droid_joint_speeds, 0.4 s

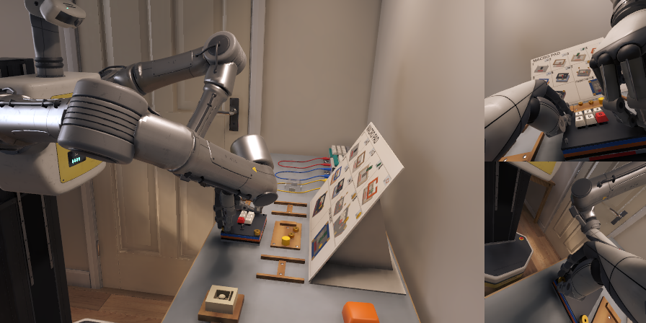R joints 91 52 -105 93 -36 53 90, 527 -70 45, 0 0 -100, -50 87 0, 8, tips 17 40 134, 26 65 136, 6 62 135, -11 46 61. L joints 111 24 -126 128 -163 92 -9, 576 47 36, 57 -29 -77, -82 -21 -53, 0, tips 19 -52 129, 25 -62 135, 7 -64 135, -11 -45 64. Torso joints 649. Base. Camera 707 -917 481, -16 94 -30, 98 17 2

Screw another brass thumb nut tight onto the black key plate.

[0.09, -0.54, 0.04, -0.60, -0.24, 1.24, -1.46, 0.88, -0.002, -0.012, 0.001, 0.001, 0.008, -0.001, 0.000, 0.012, 0.002, 0.000, 0.000, 0.000, 0.00, 0.00, 0.00, 0.00, 0.00, 0.01, 0.00, 1.00, 0.000, 0.000, 0.000, 0.000, 0.000, 0.000, 0.000, 0.000, 0.000, 0.000, 0.000, 0.000, 0.001, 0.000, 0.000, 0.000]
